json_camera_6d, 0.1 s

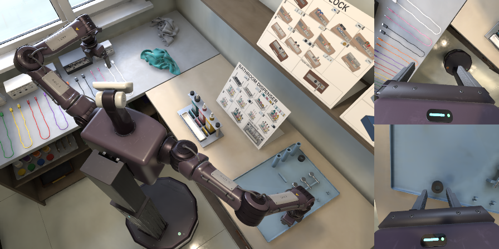R 476 445 1282, 6 52 85, 63 -68 36, 48. L -459 -326 1411, 6 52 85, 89 35 -28, 110. Base. Camera 2190, -6 -51 -86
{"right": {"position": [0.476, 0.445, 1.282], "rotation": [-0.770, -0.518, 0.372, 0.634, -0.682, 0.365], "gripper": 0.048}, "left": {"position": [-0.459, -0.326, 1.411], "rotation": [0.444, -0.781, 0.440, 0.894, 0.352, -0.277], "gripper": 0.110}, "base": [0.000, 0.000, 0.000]}

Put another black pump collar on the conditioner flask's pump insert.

{"right": {"position": [0.476, 0.447, 1.285], "rotation": [-0.770, -0.518, 0.371, 0.634, -0.682, 0.365], "gripper": 0.048}, "left": {"position": [-0.459, -0.326, 1.411], "rotation": [0.444, -0.781, 0.440, 0.894, 0.352, -0.277], "gripper": 0.110}, "base": [0.000, 0.000, 0.000]}
